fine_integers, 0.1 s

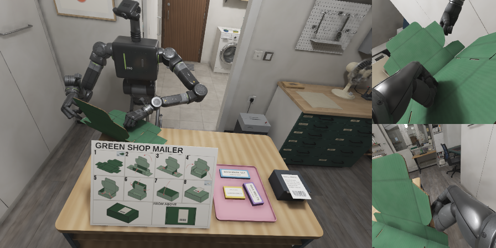R 554 -190 968, 41 66 -63, 87 -49 5, 0, tips 21 44 80, 17 47 124, 6 44 74, -10 40 66, -22 39 59. L 500 18 871, 41 -40 -82, -57 59 -57, 0, tips 21 -44 81, 17 -50 125, 6 -44 74, -10 -40 67, -22 -38 59. Base. Camera 1321 270 1564, -79 8 -61, 2 99 10
55392,-18985,96754,-21658,-13056,-10744,0,2094,4430,8008,1737,4701,12388,644,4361,7440,-985,4009,6631,-2242,3877,5934,50006,1763,87072,-10543,25844,-8074,0,2121,-4438,8062,1674,-5017,12526,609,-4376,7431,-976,-3991,6655,-2214,-3834,5944,0,0,0

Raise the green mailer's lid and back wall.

54276,-22674,93649,-22037,-13425,-10967,0,2096,4432,7964,1714,4538,12333,624,4310,7435,-962,4006,6612,-2241,3877,5926,49837,1683,86027,-10674,25992,-7862,0,2060,-4391,8056,1856,-3823,12089,570,-4369,7404,-959,-3959,6714,-2213,-3835,5936,-16,-11,-1
